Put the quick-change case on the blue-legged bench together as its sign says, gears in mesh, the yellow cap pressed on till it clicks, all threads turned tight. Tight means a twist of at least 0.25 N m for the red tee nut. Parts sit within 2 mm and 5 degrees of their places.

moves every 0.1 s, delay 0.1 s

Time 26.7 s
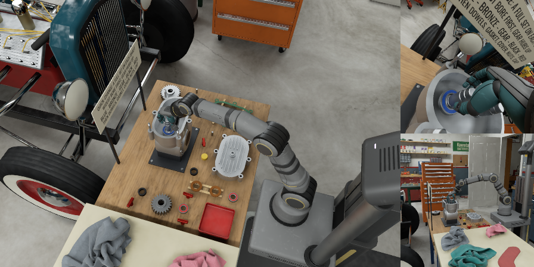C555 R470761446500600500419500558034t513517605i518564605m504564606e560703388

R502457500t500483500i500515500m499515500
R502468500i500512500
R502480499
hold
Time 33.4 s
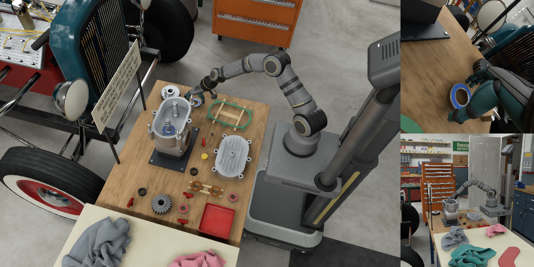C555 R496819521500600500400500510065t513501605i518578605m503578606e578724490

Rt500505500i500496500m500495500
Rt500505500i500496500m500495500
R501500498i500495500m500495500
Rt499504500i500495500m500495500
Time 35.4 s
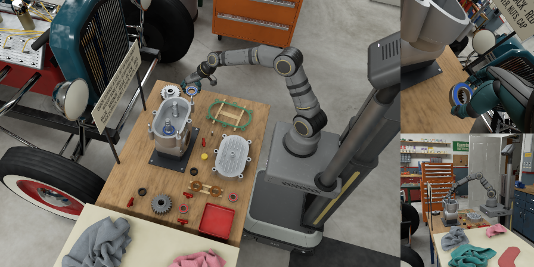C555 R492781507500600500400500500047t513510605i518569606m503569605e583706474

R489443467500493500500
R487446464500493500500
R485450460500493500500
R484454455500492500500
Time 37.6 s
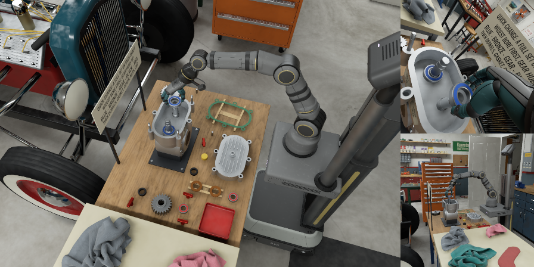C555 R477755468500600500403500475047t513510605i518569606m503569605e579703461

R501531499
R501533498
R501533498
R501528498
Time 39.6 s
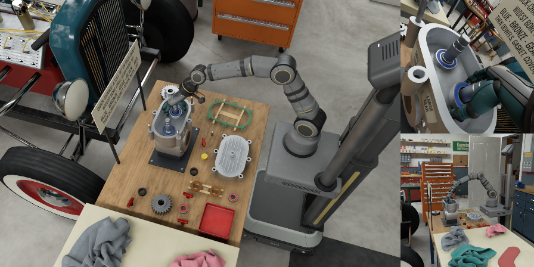C555 R477773468500600500403500475057t513504605i518574606m503574605e577705463

R501487498
R501489498
R501493498
hold
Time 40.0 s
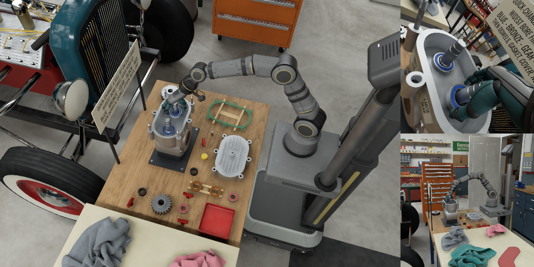C555 R477769468500600500403500475057t513504605i518574606m503574605e578704462

hold
Rt499505500i500497500m500494500
Rt499510500i500491500m500489500
Rt500511500i500491500m500489500
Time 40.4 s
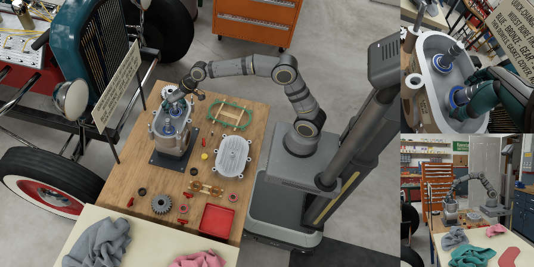C555 R477768468500600500403500475056t513505605i518573606m503573606e578704462

Rt500509500i500491500m500495500
Rt500503500m500497500
Rt500499500
Rt500506499i499494499m500496499
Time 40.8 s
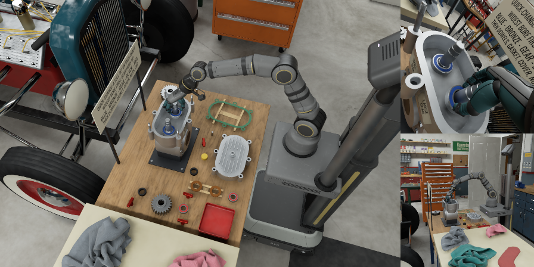C555 R477768468500600500403500475035t513516605i518563606m503563606e578704462

Rt500502500i500499500m500499500
R501503499
R501507499t500499500i500502500
R501513499
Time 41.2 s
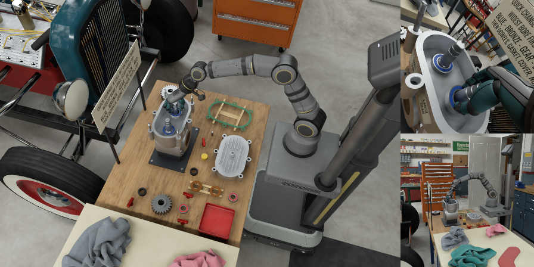C555 R477769468500600500403500475031t513517605i518561606m503561605e578704462

R501516498
R501519499i500501500
R501521499
R501521499i500502500
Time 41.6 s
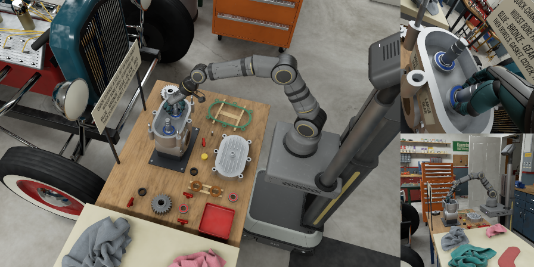C555 R477771468499600501403499475032t513517604i518560605m503561605e577705463

Rm501501501
hold
hold
R501510499i500503501m500502501
R502502499t499501501
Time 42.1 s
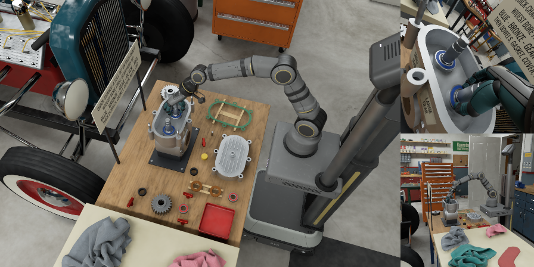C555 R476772468499600501403499475032t513516604i518560605m504561605e577705463

R502488499
R502472499
R501454498m500501500
R502447497500501501500t500498500m500501500
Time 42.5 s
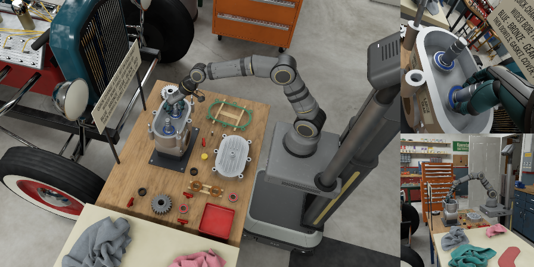C555 R476769468500600500403500475033t512517605i518563606m504563606e577705462

R502452494500504500500t500492499i500506499m500507499
R503460489500508500500t500487500i500511500m500512500
R505470480500514500500t500487500i500512500m500513500
R507476471500518500500
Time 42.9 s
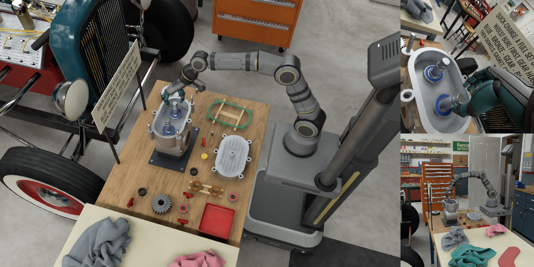C555 R477753467500600500402500479044t512511605i518568605m504568605e580702459

R508481463500521500500
R509484459500522500500
R510487456501523501500
R511490455501523500500
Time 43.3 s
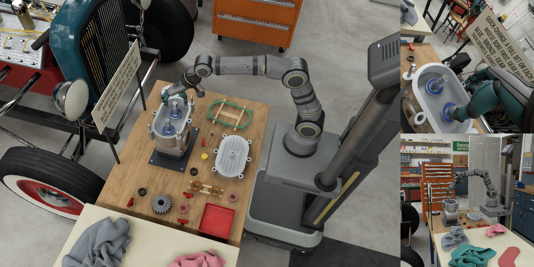C555 R479746456500600500400500501061t512503605i518576606m504577606e585698452

R511493454500524500500
R511496453500524500500
R512499453500524501500
R513503452500523501500
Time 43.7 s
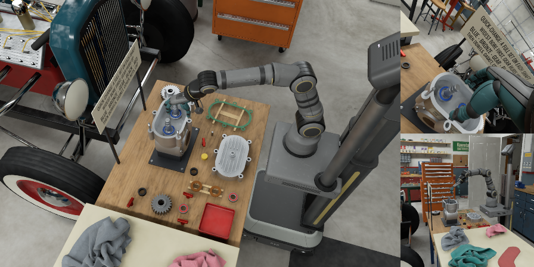C555 R483743442500600501404500528062t512502605i518576606m504577606e588697444

R513508453500523500500
R514513454500523500500
R514520457500524500500
R514525460500524500500
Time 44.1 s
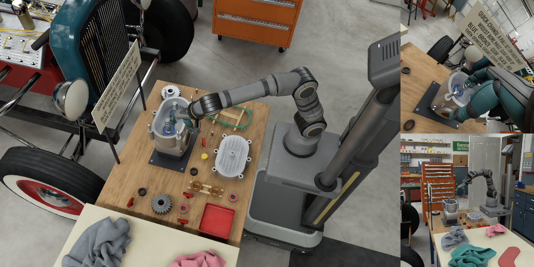C555 R488745425500600501416500555062t512502605i518576606m504577606e586698437

R513532464500524500500
R513537468500523500500
R512543473500523500500
R512546478500523500500
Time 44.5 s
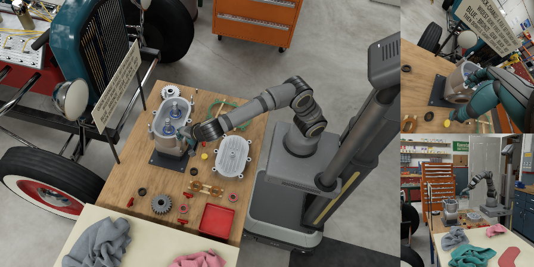C555 R491754414500600501432500573062t512502605i518576606m504577606e582701431

R510548482500523500500
R510549485500523501500
R509551488500524501500
R508553491500524500500
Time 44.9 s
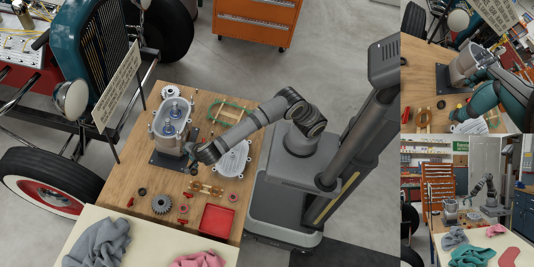C555 R495769408500600501454499589062t512502605i518576606m504577606e576707425

R507554493499524500500
R507554494500523500500
R506554496500523500500
R506554497500522500500
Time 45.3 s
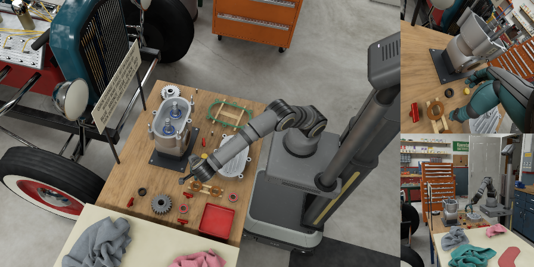C555 R497787405500600500480500598062t512502605i518576606m504577606e569716419

R505552498500521500500
R504546498500519500500
R503536499500515500500
R502526499500510500500
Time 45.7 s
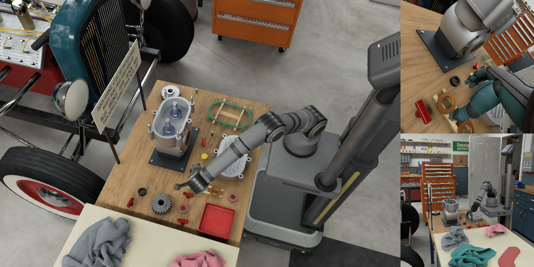C555 R499805405500600501505499600062t512502605i518576606m504577606e563727415

R501515499
R501507499500502500500
hold
hold
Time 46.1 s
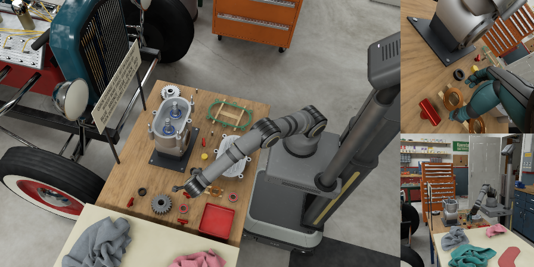C555 R499811405500600500515500599062t512502605i518576606m504577606e561733414

R501504499
R501509499500500501500
R501515500
R501518500
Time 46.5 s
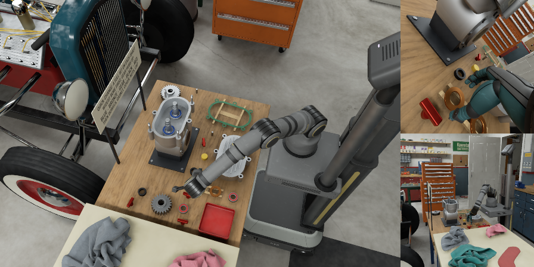C555 R499813405500600500515500599062t512502605i518576606m504577606e560733413

R501518500499500500500
R500515499t501501500i500499500m500497500
R500510499t501506500i500493500m500492500
R500506499t500510500i500490500m500488500
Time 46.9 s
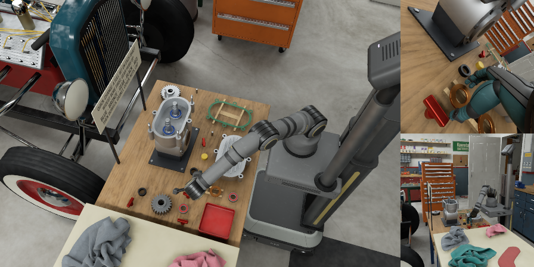C555 R499818405500600500515501599061t512503605i518576606m504576606e560736413

Rt500510500i500490500m500495500
Rt500503500i500496500m500495500
Rt500499499i500499499m500499499
Rt500505499i500496499m500497499
Rt501511499i499493499m500496499
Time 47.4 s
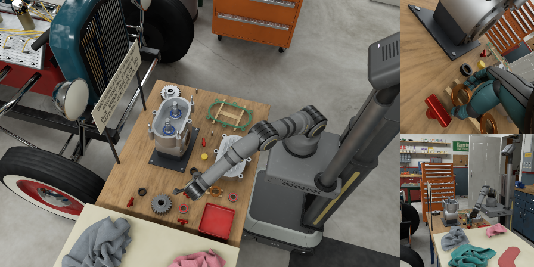C555 R499819405500600499515501599046t513508605i518567605m504567605e559736413

R501500499t501514499i499493499
R501497499t501515498i499491499m500494499
R501494499i500490499m500493499
R501491499
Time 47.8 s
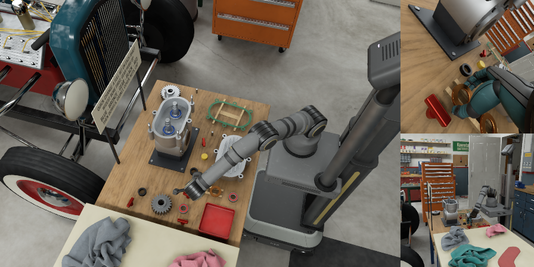C555 R499819405500600499515501599043t513511604i517566605m503566605e559736413

R501491499
hold
R500497499
hold
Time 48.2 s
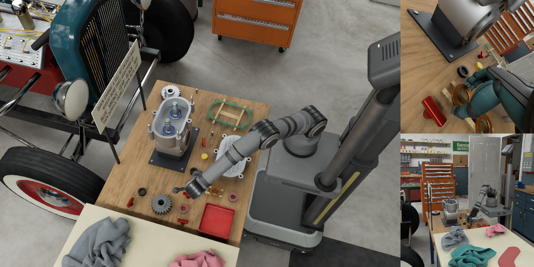C555 R500816405500600499515501599043t513510604i518566605m503566605e560734413

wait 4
R501501499
hold
hold
R501494501501499500500
R501485503501496500500
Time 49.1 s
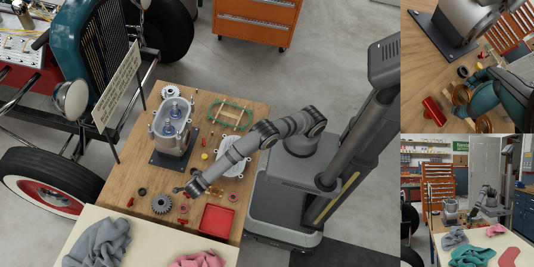C555 R499816405500600499515501599043t513510604i518566605m503566605e560734413

R501470508500493500500
R502458514500490500500
R502448522500487500500
R502442528501484500500e522452527
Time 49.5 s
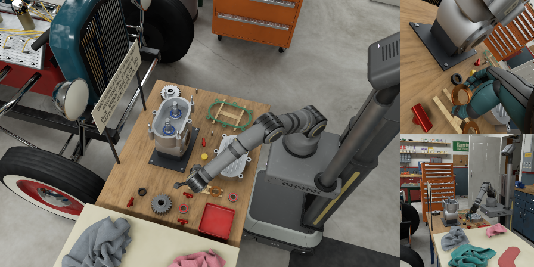C555 R500806408500600499506501600043t513510604i518566605m503566605e563727415

R501438532501483500500
R501437533501482500500
R499438534501482500500
R496438534501481500500
